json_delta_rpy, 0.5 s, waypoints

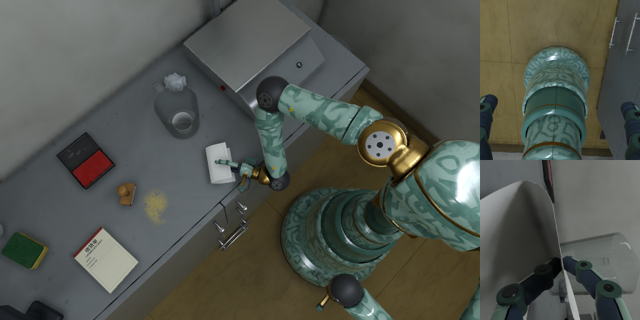R 280 -441 42, 50 -86 -3, -6 -7 100, 0, tips 0 -3 98, 0 6 99. L 303 -5 26, 0 0 -100, 0 -100 0, 83, tips 0 50 96, 0 -49 97. Camera 447 -188 1015, -21 -22 -95, -72 69 0

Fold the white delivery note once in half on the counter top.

{"right": {"position": {"x": -1.6, "y": 0.3, "z": -3.9}, "rotation": {"roll": 7.8, "pitch": 8.0, "yaw": 7.9}, "grip": 0.38, "thumb": {"thumb_x": 0.0, "thumb_y": -20.4, "thumb_z": -0.9}, "index": {"index_x": 0.0, "index_y": 17.6, "index_z": -2.0}}, "left": {"position": {"x": 0.8, "y": -0.2, "z": -0.3}}}
